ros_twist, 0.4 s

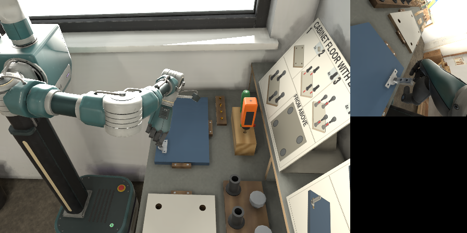R 429 -52 69, -39 -3 -92, 7 -100 1, 20, tips 16 23 107, 17 71 108, 6 43 74, -10 40 66, -22 39 59. Base. Camera 608 -721 851, -11 70 -70, 99 10 -6

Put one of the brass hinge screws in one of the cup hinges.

twist: {linear: {x: 0.001, y: 0.001, z: 0.053}, angular: {x: 0.00, y: 0.00, z: 0.00}}
gripper: {position: 0.019}
thumb: {thumb_x: 0.001, thumb_y: 0.005, thumb_z: 0.000}
index: {index_x: 0.000, index_y: -0.004, index_z: 0.000}
middle: {middle_x: 0.000, middle_y: 0.000, middle_z: 0.000}
ring: {ring_x: 0.000, ring_y: 0.000, ring_z: 0.000}
little: {little_x: 0.000, little_y: 0.000, little_z: 0.000}
cmd_vel: {linear: {x: 0.000, y: 0.000}, angular: {z: 0.000}}
